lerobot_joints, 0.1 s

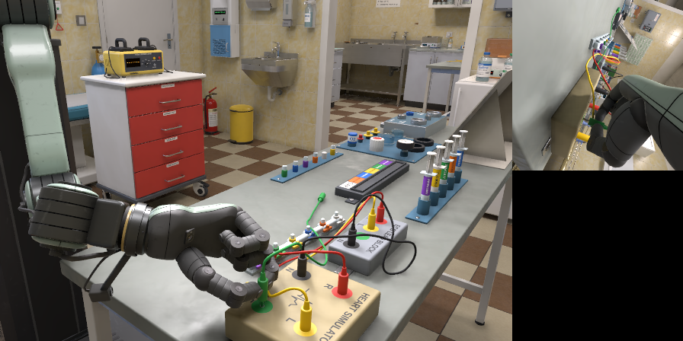R joints 17 22 93 67 -72 -136, 762 8 69, 94 15 -31, -14 99 5, 0, tips 23 41 128, 25 66 131, 8 54 76, -13 52 67. Torso joints 498. Base. Camera 1053 -318 375, -66 68 -33, 72 70 1
{"j1.pos": 16.8, "j2.pos": 21.6, "j3.pos": 92.6, "j4.pos": 66.6, "j5.pos": -72.4, "j6.pos": -135.6, "grip.pos": 0, "thumb_x.pos": 22.7, "thumb_y.pos": 41.2, "thumb_z.pos": 128.4, "index_x.pos": 24.7, "index_y.pos": 66.2, "index_z.pos": 130.8, "middle_x.pos": 8.3, "middle_y.pos": 54.2, "middle_z.pos": 75.5, "ring_x.pos": -13.3, "ring_y.pos": 52.3, "ring_z.pos": 67.4, "t1.pos": 497.9, "forward.pos": 0.0, "left.pos": 0.0, "turn_left.pos": 0.0}

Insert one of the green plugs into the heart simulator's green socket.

{"j1.pos": 16.8, "j2.pos": 21.5, "j3.pos": 92.3, "j4.pos": 66.7, "j5.pos": -72.3, "j6.pos": -135.9, "grip.pos": 0, "thumb_x.pos": 23.7, "thumb_y.pos": 48.2, "thumb_z.pos": 125.4, "index_x.pos": 25.7, "index_y.pos": 61.0, "index_z.pos": 128.0, "middle_x.pos": 8.4, "middle_y.pos": 54.3, "middle_z.pos": 75.5, "ring_x.pos": -13.3, "ring_y.pos": 52.0, "ring_z.pos": 67.8, "t1.pos": 497.8, "forward.pos": 0.0, "left.pos": 0.0, "turn_left.pos": 0.0}
